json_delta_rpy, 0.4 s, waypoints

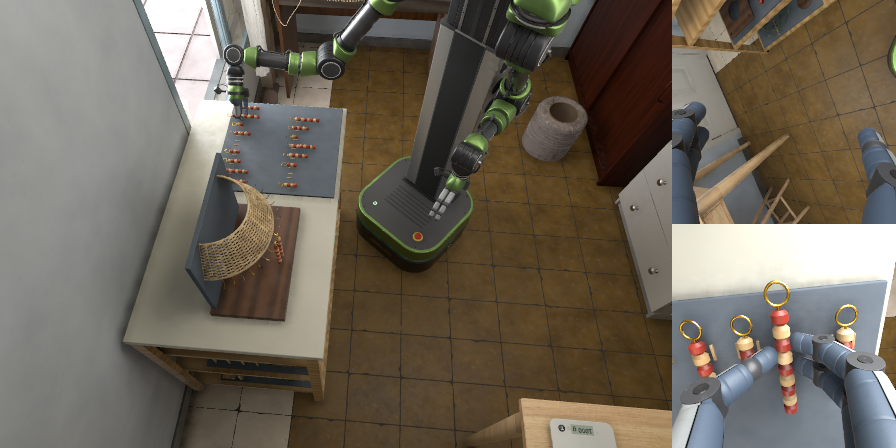R 508 -568 32, 0 0 -100, -77 -64 0, 10, tips 0 -14 145, 12 13 146, -12 14 146. L 300 252 22, 52 7 -85, -84 -11 -53, 126, tips 0 75 145, 12 -74 147, -12 -74 146. Base. Camera 1151 572 1340, -36 -35 -86, -70 71 0

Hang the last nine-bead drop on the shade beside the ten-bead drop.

{"right": {"position": {"x": -0.1, "y": -0.5, "z": 18.6}, "grip": 0.00, "thumb": {"thumb_x": 0.0, "thumb_y": 4.8, "thumb_z": -1.1}, "index": {"index_x": 0.0, "index_y": -3.7, "index_z": -1.3}, "middle": {"middle_x": 0.0, "middle_y": -3.5, "middle_z": -0.9}}, "left": {"position": {"x": 0.3, "y": 0.0, "z": 0.0}, "rotation": {"roll": -0.1, "pitch": 0.0, "yaw": 0.0}}}
